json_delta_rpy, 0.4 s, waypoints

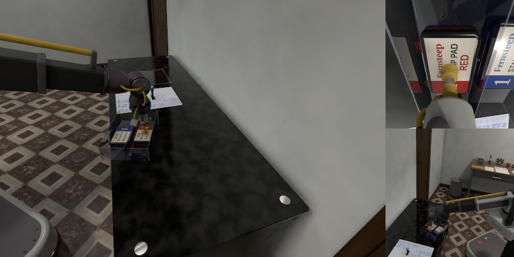R 420 559 17, 0 0 -100, -77 -64 0, 0. Camera 825 97 471, -33 74 -58, 90 43 3

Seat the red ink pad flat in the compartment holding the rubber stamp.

{"arm": {"position": {"x": 0.0, "y": 0.0, "z": -1.9}, "grip": 1.00}}
